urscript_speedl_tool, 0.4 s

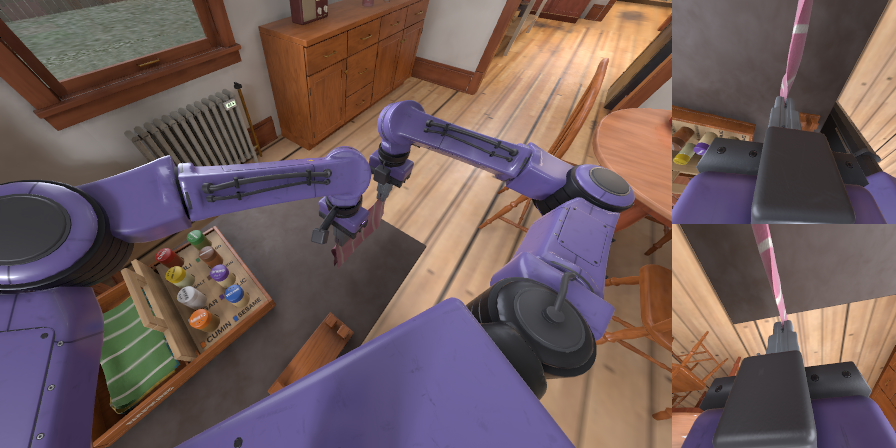R 130 461 422, 0 100 -1, -77 0 64, 2. L 14 463 282, -1 100 0, 77 0 -64, 2. Base. Head -25 55. Camera 636, 0 82 57, 100 0 0

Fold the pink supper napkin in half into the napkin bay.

speedl(in_tool([-0.038, 0.091, -0.125, -0.01, 0.00, -0.17]), a=5) # right
rq_move(247) # right
speedl(in_tool([0.039, -0.061, -0.126, 0.00, 0.00, -0.18]), a=5) # left
rq_move(247) # left
set_base([0.000, 0.000, 0.000])
set_head([0.00, 0.00])
